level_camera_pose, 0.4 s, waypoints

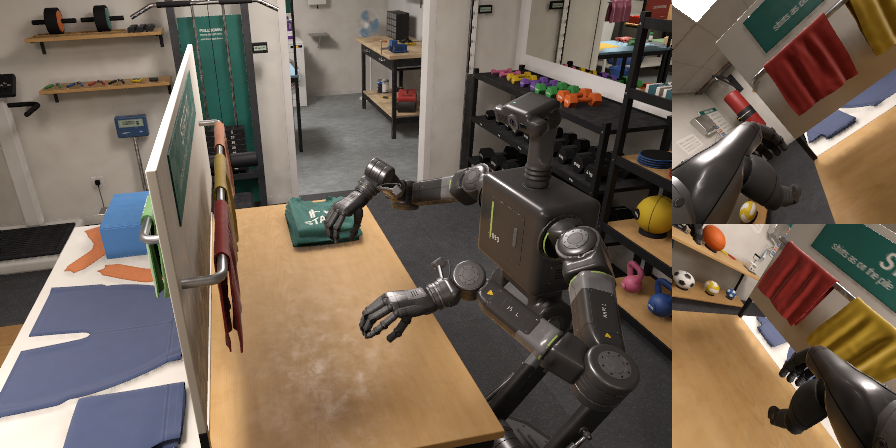R -3 740 1406, -22 96 -17, -75 -28 -60, 45, tips 15 17 124, 21 77 125, 4 77 125, -13 77 122, -27 79 109. L 68 732 948, -52 85 -9, 84 53 16, 53, tips 15 -14 124, 21 -82 125, 4 -82 125, -12 -82 122, -27 -86 110. Base. Camera 1837, -2 44 90, 100 3 0
R499685601478596483425472440045t500500500i500500500m500500500r500500500l500500500 L517683487448585491584553516053t500500500i500500500m500500500r500500500l500500500 B500500500

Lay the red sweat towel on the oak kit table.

R495669592467592480422462450045 L509669487445583489581556516034t501483498i500512499m500507499r500505500l499507499
